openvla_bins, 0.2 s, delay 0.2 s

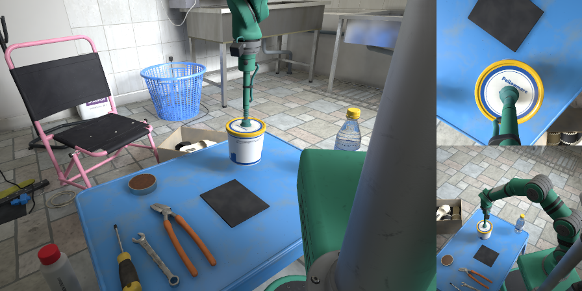R 80 -57 782, 4 87 50, -98 -6 18, 0. Camera 889, -4 -87 -49

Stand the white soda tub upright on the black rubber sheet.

118 147 99 128 128 128 0
